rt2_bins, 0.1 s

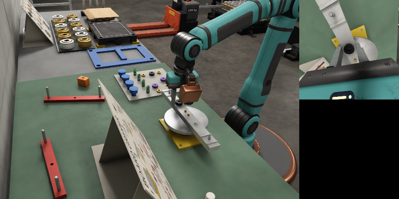R 497 75 89, 0 0 -100, -98 18 0, 38. Base. Camera 941 796 632, -34 -77 -54, -92 38 4

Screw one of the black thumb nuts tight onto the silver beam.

0 128 128 128 128 128 128 166 128 128 128
